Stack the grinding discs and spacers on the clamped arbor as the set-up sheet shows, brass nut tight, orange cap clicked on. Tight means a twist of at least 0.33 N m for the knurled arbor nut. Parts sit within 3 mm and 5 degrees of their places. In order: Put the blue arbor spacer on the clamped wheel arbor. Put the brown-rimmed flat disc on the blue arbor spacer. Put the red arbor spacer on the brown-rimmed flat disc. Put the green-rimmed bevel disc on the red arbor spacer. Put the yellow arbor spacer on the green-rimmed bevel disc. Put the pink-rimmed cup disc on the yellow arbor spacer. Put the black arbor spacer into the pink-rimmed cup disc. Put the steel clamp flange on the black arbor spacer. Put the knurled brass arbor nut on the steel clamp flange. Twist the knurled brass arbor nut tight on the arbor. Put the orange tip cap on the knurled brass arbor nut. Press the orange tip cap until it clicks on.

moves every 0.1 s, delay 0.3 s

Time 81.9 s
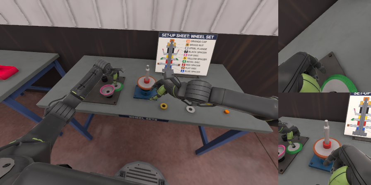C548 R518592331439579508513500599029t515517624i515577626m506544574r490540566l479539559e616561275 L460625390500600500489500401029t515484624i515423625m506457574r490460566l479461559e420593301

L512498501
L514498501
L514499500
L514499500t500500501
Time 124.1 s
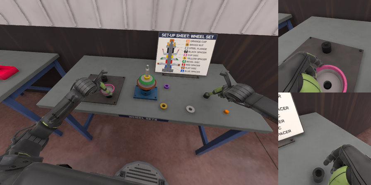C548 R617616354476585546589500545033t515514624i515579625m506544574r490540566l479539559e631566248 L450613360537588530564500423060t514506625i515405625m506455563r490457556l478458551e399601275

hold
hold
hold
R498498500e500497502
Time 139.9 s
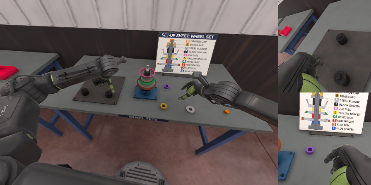C548 R564604340456587522544500590043t515506624i515586626m507544574r490540566l479539560e629563253 L453603354500600500579500439071t515512623i515396624m506456574r490460566l479461560e405562306

R525520484499501499500
R517514489
R510508493
R504503497
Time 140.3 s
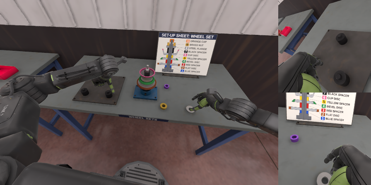C548 R581616330457588522545500589043t515506624i515586626m507544574r490540566l479539560e634562235 L453603354500600500579500439071t515512623i515396624m506456574r490460566l479461560e405563306

hold
hold
hold
R497502503
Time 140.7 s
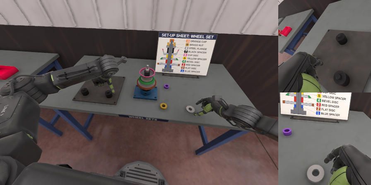C548 R585620328458588522546500589043t515506624i515586626m507544574r490540566l479539560e635561233 L453603354500600500579500439071t515512623i515396624m506456574r490460566l479461560e405563306

R495507508
R494513512e496507517
R494516512
R495514509
R497512503
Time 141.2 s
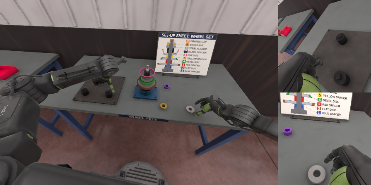C548 R584622329458588521546500589043t515506624i515586626m507544574r490540566l479539560e634563235 L453603354500600500579500439071t515512623i515396624m506456574r490460566l479461560e405563306

R498508500
R499505500
R499502500
hold
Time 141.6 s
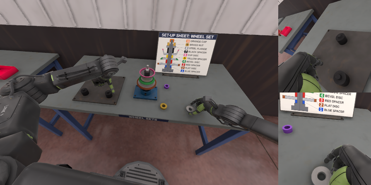C548 R582629333458588521546500589043t515506624i515586626m507544574r490540566l479539560e633566240 L453603354500600500579500439071t515512623i515396624m506456574r490460566l479461560e405562306

hold
Rt500513500i500489500
hold
Ri500489500
R499501499500500500500t499501500i499498500
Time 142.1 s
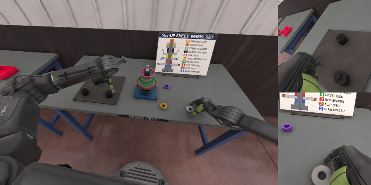C548 R582629334458588522546500589044t515506624i515586626m507544574r490540566l479539560e633567241 L453603354500600500579500439071t515512623i515396624m506456574r490460566l479461560e405563306

Rt499505499i500494499m500500498r500500498l500501498
R499502498t500511498i501489498m500500497r500500497l501500497
Rt500513498i501487498m500500497l501500497
Rt500516498i501484497m500500497r500500497l501501497
Rt500516498m500500497r500500497l501500497
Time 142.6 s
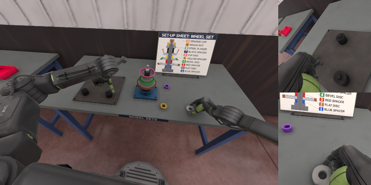C548 R582629334458588522546500589029t516516624i515576625m507544573r490540565l479539559e633567241 L453603354500600500579500439071t515512623i515396624m506456574r490460566l479461560e405563306

Rm500500497l500500498
R500501499m500500497r500500497l500500498
R500500499
R500498499t500516497m500500497r500501497l500501498
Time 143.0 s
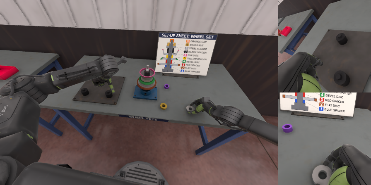C548 R582629334458588522546500589027t516517624i515575625m507544569r490540562l479540555e633567241 L453603354500600500579500439071t515512623i515396624m506456574r490460566l479461560e405563306

R500497498
R499494499
R499492499i502484497m500501498r499501498l500501499
R499492499
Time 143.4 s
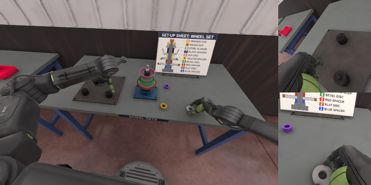C548 R582629333458588522546500589027t515517624i515575625m507544565r491541558l479540553e633566240 L453603354500600500579500439071t515512623i515396624m506456574r490460566l479461560e405563306

R500494499
R500495500
Rr500501499l500501499
hold
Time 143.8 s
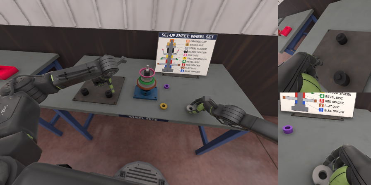C548 R582627333458588522546500589028t515517624i515575625m507545563r490542556l478541552e633566240 L453603354500600500579500439071t515512623i515396624m506456574r490460566l479461560e405563306

hold
R495497501
R489496504
R483496507
R480496509
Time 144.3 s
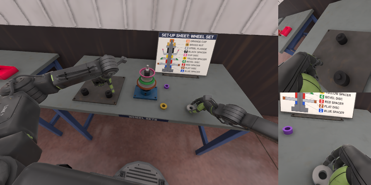C548 R582627334458588522546500589028t515517624i515575625m507545563r490543556l478542551e633565240 L453603354500600500579500439071t515512623i515396624m506456574r490460566l479461560e405563306

R478495510
R478494510
R479494510
R480495510
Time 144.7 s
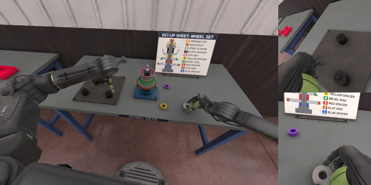C548 R575626337458588522546500589028t515517624i515575625m507545563r490543555l478542551e631568245 L453603354500600500579500439071t515512623i515396624m506456574r490460566l479461560e405563306

R485496507
R490497504
R495497501
hold
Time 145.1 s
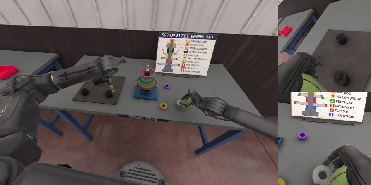C548 R565624342458588522546500589028t515517624i515575625m507545563r490543555l478542551e627571255 L453603354500600500579500439071t515512623i515396624m506456574r490460566l479461560e405562306

hold
R500499499
hold
hold
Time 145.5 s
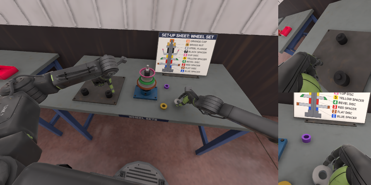C548 R564623343458588522546500589028t515517624i515575625m507545563r490543555l478542551e626572256 L453603354500600500579500439071t515512623i515396624m506456574r490460566l479461560e405562306

R500499499
hold
R500499499
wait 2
R497493500
R494487502
R489477505e497491512
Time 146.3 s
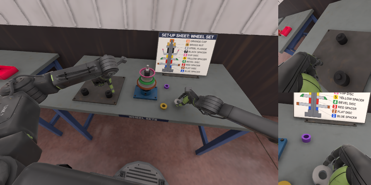C548 R564624343458588522546500589028t515517624i515575625m507545563r490543555l478542551e626572256 L453603354500600500579500439071t515512623i515396624m506456574r490460566l479461560e405562306

R484469508500499500500e494487518
R479460511
R476453513500498500500
R474451513
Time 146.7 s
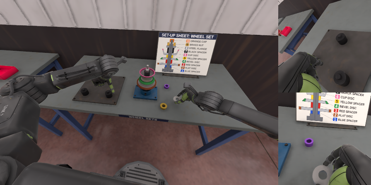C548 R559615345458588521546500589028t515517624i515575625m507545563r490543555l478542551e625568260 L453603354500600500579500439071t515512623i515396624m506456574r490460566l479461560e405562306

R474451514500498500500
R473452514
R473453514501498500500
R472454514501498500500
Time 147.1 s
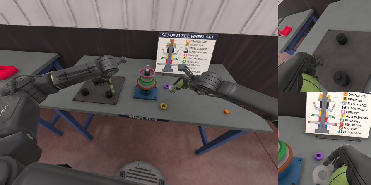C548 R550598350457588520544501590028t515517624i515575625m507545563r490543555l478542551e621563269 L453603354500600500579500439071t515512623i515396624m506456574r490460566l479461560e405563306

R471455515500498500500
R472461515
R475469513t502516497r500501500
R481480509501499500500
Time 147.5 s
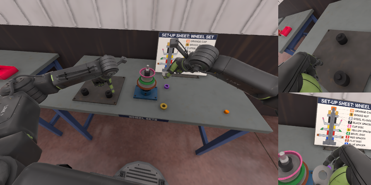C548 R538578357456588519541500591028t515517624i515575625m507545563r490543555l478542551e612554280 L453603354500600500579500439071t515512623i515396624m506456574r490460566l479461560e405562306

R488490506
R495496502
hold
R501499499
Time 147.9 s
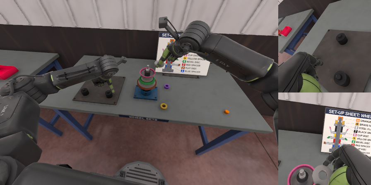C548 R528567362456588518539500592028t516517624i515575625m507545563r490543556l478542551e601547289 L453603354500600500579500439071t515512623i515396624m506456574r490460566l479461560e405562305

hold
R500499499
R494498502
R487499505
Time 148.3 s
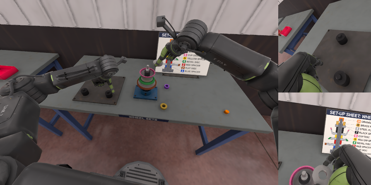C548 R527567363456588519539500592028t516517624i515575625m507545563r490543556l478542551e600547290 L453603354500600500579500439071t515512623i515396624m506456574r490460566l479461560e405562305

R478501509
R473504511
R478509508
R489514503
